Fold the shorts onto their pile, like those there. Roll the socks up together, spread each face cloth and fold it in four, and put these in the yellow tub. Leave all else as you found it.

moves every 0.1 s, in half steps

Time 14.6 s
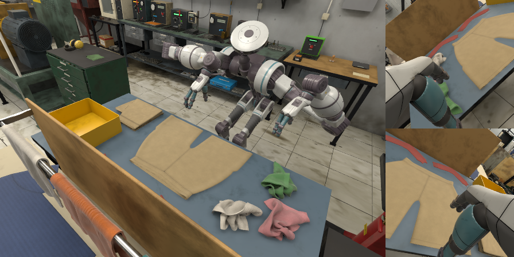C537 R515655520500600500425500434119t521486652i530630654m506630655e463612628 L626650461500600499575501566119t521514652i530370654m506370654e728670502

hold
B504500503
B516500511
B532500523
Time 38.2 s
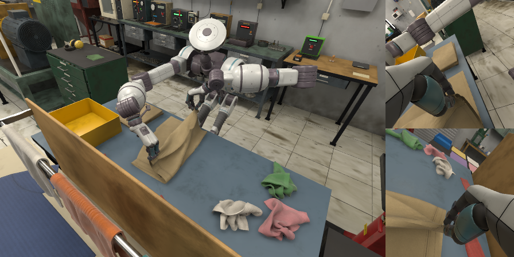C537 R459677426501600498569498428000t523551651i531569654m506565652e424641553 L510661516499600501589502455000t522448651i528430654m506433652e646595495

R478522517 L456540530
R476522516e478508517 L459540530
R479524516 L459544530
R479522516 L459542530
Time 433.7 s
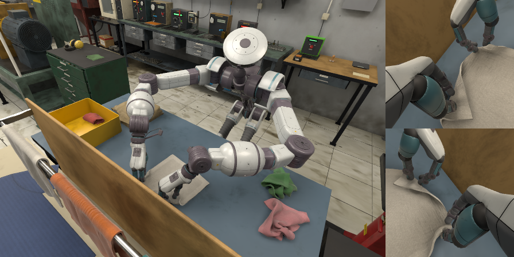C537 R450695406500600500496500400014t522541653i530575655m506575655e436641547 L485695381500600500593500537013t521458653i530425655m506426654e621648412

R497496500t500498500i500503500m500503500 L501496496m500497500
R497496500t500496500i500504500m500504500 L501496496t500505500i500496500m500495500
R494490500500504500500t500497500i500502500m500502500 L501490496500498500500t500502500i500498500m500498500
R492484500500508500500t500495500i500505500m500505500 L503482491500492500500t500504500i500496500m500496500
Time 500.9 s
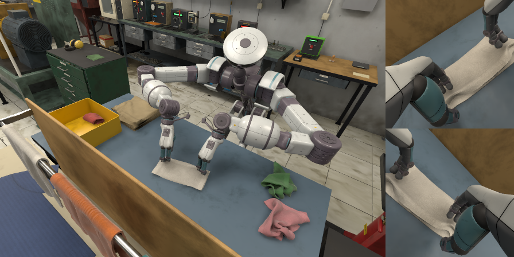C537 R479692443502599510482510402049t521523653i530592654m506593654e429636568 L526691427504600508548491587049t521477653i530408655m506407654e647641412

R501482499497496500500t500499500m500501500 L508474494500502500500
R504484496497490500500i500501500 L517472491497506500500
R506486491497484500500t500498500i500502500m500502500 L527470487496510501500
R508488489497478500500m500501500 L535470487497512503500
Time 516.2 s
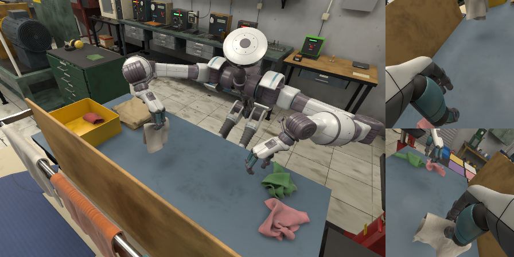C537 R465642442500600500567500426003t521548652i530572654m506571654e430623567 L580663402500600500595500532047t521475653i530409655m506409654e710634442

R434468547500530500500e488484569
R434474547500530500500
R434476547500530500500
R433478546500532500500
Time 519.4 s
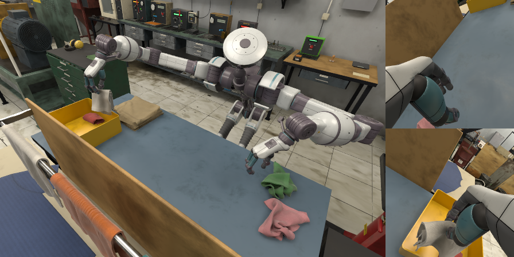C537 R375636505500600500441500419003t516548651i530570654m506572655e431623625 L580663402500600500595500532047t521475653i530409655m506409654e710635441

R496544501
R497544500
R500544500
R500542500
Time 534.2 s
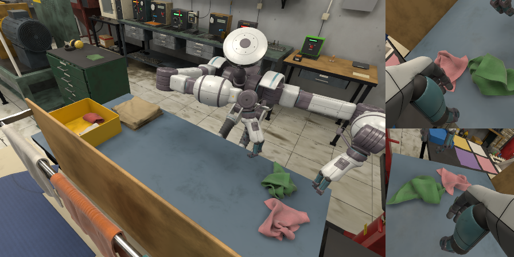C537 R580667435495598517531517406047t522524653i530591655m506591655e470612504 L648667385517598511584479551047t521475653i530409655m506409654e734634471

hold
L494502506500506503500
L487506513499514507500i500501500m500501500
L478510520497522511500
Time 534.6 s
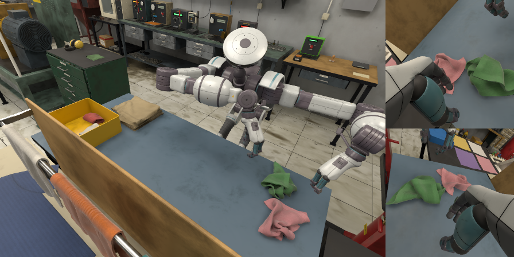C537 R579667435495599516531517406047t522524653i530591655m506591655e470612504 L646667386515598509587482546046t521475653i530409655m506409654e735634472

L473512524497528514500
L471514527499532516500
L469514529500534517500e506508508
L469514529499534518500t500499500e503510506
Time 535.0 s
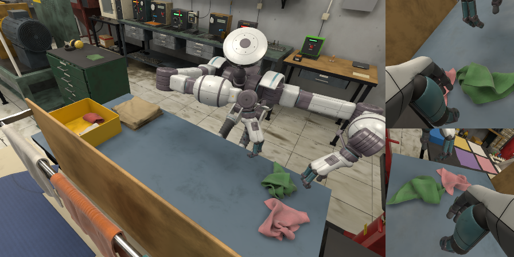C537 R579667436495599516531517406047t522524653i530591655m506591655e470612504 L640670392506600505597493525046t521475653i530409655m506409654e736635473

L471516527499534518500e501510501
L472518526499532518500
L472516526500530517500
L476518524500528514500
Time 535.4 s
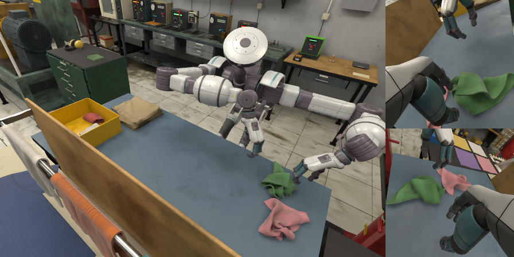C537 R580667436495598516531517406047t522524653i530591655m506591655e470612504 L634673397496600504600504503045t521475653i530410655m506409654e736636474

L476516521499528516500
L479518519499526516500
L480518517500522514500t500499500i500501500m500501500
L482518516502520513500t500497500i500503500
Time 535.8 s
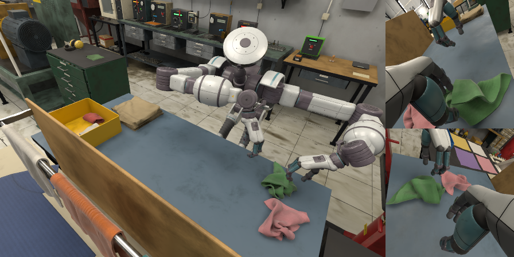C537 R579667436495599516531517406047t522524653i530591655m506591655e470612504 L629677401487599505598514486044t521474653i530410655m506410654e736637473

L482518516502518513500t500499500i500501500
L485518513500516511500
L487518510500514511500
L490516510500512511500
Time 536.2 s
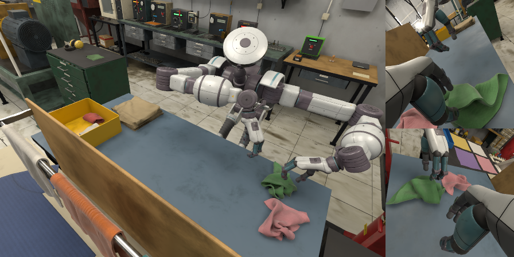C537 R579667435495599516531517406047t522524653i530591655m506591655e470612504 L626680404479598506594522475042t521473653i530411655m506410654e735637472

L492518509501510510500
L494518506501506510500
L497518503501504510500t500499500m500501500
L500520500503502508500
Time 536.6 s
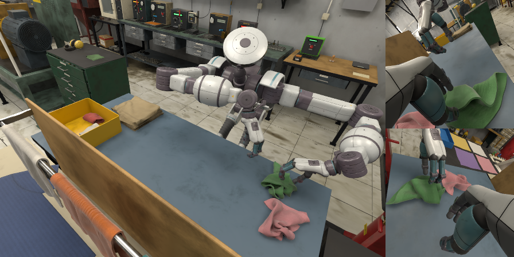C537 R579667435495599516531517406047t522524653i530591655m506591655e470612504 L624684405473596508592528471042t521473653i530411655m506411654e735637472

L500518500501502507500
L500520500501500507500
L501520501501500507500
L501520501501500507500
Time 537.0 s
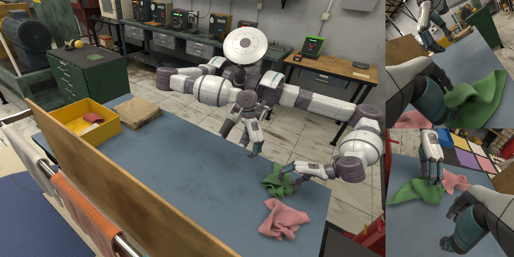C537 R579667435495599516531517406047t522524653i530591655m506591655e470612504 L624688405468594510590533471041t521473653i530411655m506411654e735637472

L501520501503500506500
L501518499501500504500e500508500
L501514499501500504500
L500510500
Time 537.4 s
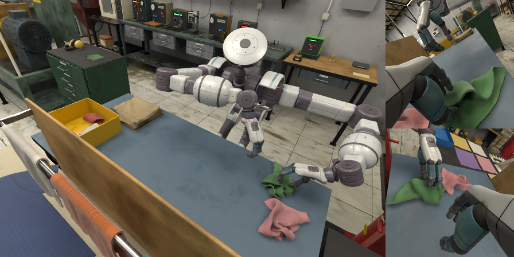C537 R579667435495599516531517406047t522524653i530591655m506591655e470612504 L624691405465593511589536472041t521473653i530411655m506411654e735638472

L500508500501500501500
hold
hold
hold
L500504500i500501500
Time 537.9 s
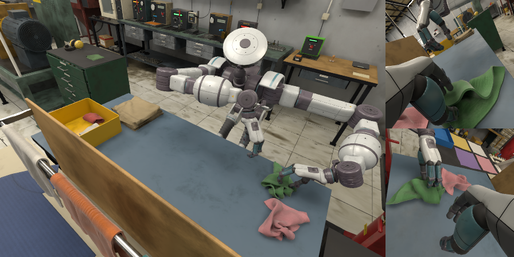C537 R579667435495599516531517406047t522524653i530591655m506591655e470612504 L624692405465593511589537472041t521473653i530411655m506411654e735638472

L500510500499500499500t500499500i500502500m500501500
L500512500t500497500i500503500
L499510501500500497500t501490498i500507498m500503499
L500506500500500497500t501481496i500512497m500506498
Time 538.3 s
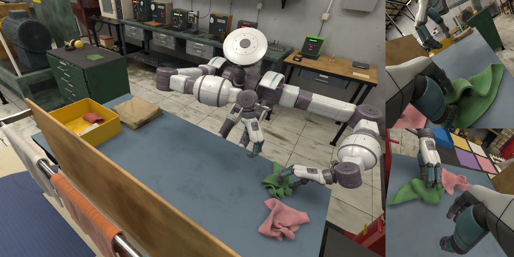C537 R579667435495599516531517406047t522524653i530591655m506591655e470612504 L624694405466594511589535472030t522466652i530417654m506414654e735638472

L500504500t502476493i500516496m500509498
Lt502480494i500513497m500508498
L501502499500500503500i500509498m500507499
Lt500494499m500505500
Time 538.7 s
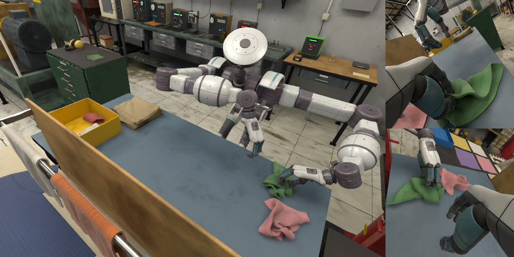C537 R579667436495599516531517406047t522524653i530591655m506591655e470612504 L624694405466593511589535472004t523449648i530427652m506422652e735638472

L503502500501500504500
L503502500501500507500t500495499i499506499m500503500
L504502499503500508500t500497500
L504502499504500510500i500506499
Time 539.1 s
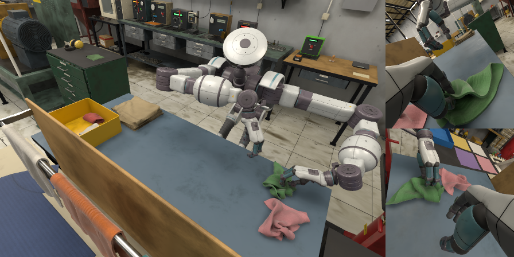C537 R579667436495599516531517406047t522524653i530591655m506591655e470612504 L625694405462592512587540472002t523449649i529428653m506426652e735638472

L503502500504500510500t500498500i500505499m500502500
L501500499501498507500t499501501i500503500m500501501
Lt499503501i500501500m500500501
L500500500t499504502
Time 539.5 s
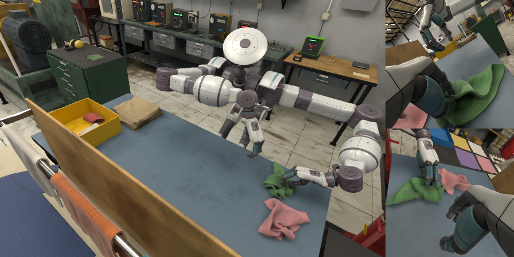C537 R579667435495599516531517406047t522524653i530591655m506591655e470612504 L625694405458590513586544473004t522451650i530428653m506426653e735639473

Lt499504502i500499501
Lt500504502m500499501
Lt500502501m500500501
hold
Lm500501500
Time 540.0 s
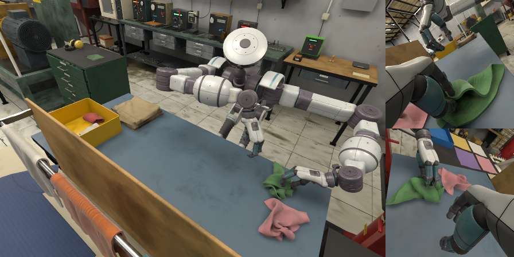C537 R579667435495599516531517406047t522524653i530591655m506591655e470612504 L625694405458590513586544473009t522456653i530427654m506426654e735639473

R506502500500496500500
R516506501499490499500 Lt500501500
R528512503497484497500i500501500m500501500e510510490
R541516504496478496500 Lt500497499i500502499
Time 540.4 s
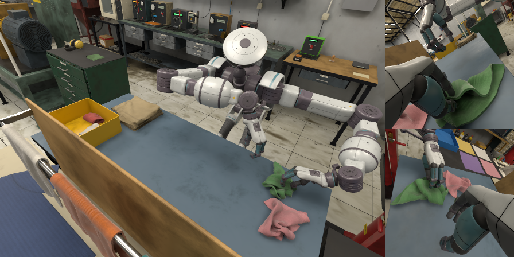C537 R583668436495599515538516409047t522524653i530592655m506592655e471613503 L625694405458590513586544473010t522457653i530427654m506426654e735638473

R552518504496472496500t500499500 Lt501489497i500507498m500503499
R558524504494468494500 Lt502480493i500513495m501507497
R561524504494468494500i500501500m500501500 Lt503476490i500515494m501508496
R561524504494466494500 Li499515494m500507497
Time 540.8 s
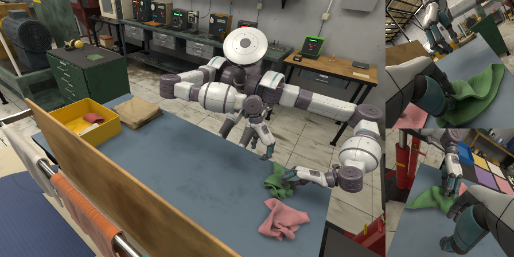C537 R594672436495599511555512417049t522524653i530592655m506593655e475619499 L625695405458590513586544473000t522451651i530430653m506431652e735638473

R559524505494466494500t500499500i500501500m500501500e525530477 Lt502478491
R561524507493466493500 Li499516494
R561524507493466493500t500498500i500501500m500501500 Lt503478491
R562522505494466494500t500499500 Lt503477490i500517493m501505498
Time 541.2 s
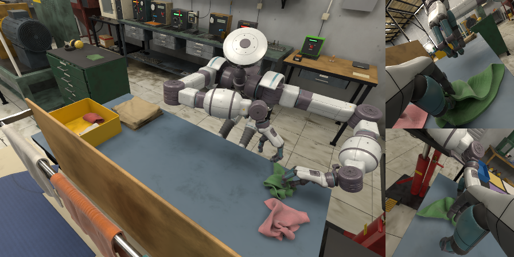C537 R606677437497600505574506433051t522523653i530593655m506594655e481626494 L625694405458590513586544473000t522450651i530430654m506432652e735639473

R561524504494466494500t500499500i500501500m500501500e532522479
R562524505494466494500t500499500e532496481 Lt503477491
R558522504494470494500i500501500m500501500e531498483
R550520504496474493500e532516481
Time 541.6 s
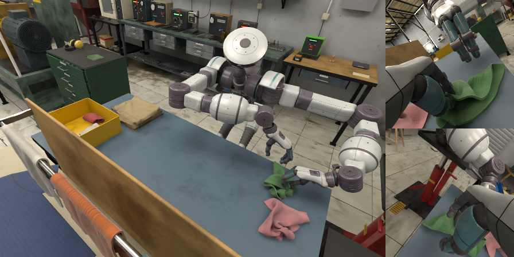C537 R620682438499600501588501453053t521522653i530595655m506595655e488627489 L625694405458590513586544473000t522449651i530430654m506432652e735638473

R540516502497478494500 Li499518493m500506498
R527512501496484496500 Lt503477490
R518506501497490497500
Lt503476490
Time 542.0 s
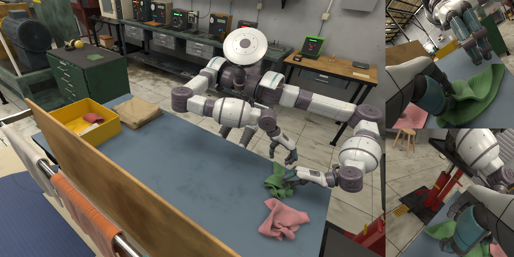C537 R625684438502600499593498462053t521521653i530595655m506595655e492632487 L625695405458590513586544473000t522450652i530430654m506432653e735638473

Li499519493
Lm500506497
hold
Li499519492
Lm501506497
R501506501
R501512504500504500500
